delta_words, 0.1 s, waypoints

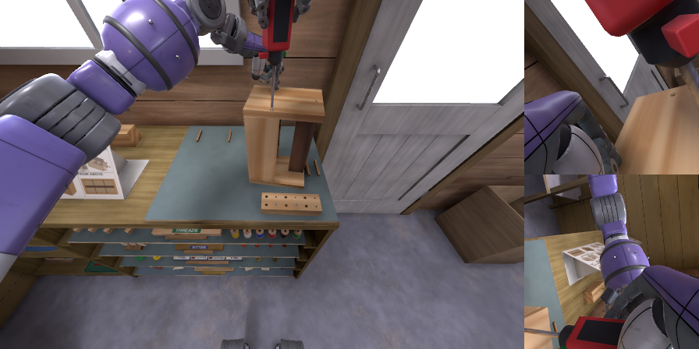R 27 41 373, -18 74 65, -96 2 -28, 36, tips 15 21 124, 21 71 125, 4 71 125, -13 71 122. L 34 199 495, 25 96 14, -83 28 -47, 0, tips 21 -44 80, 17 -51 125, 6 -43 75, -10 -41 66. Base. Head 1 49. Camera 501, 0 75 66, 100 0 0

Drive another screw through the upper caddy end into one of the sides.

R down 6 away 4 tipright 1 close 14t503538486i499478494m501489496r501493498 L left 3 down 14 away 3 tipnear 1 tipleft 1t501500500i499497500m500500500r500500501 B500500500 E499500
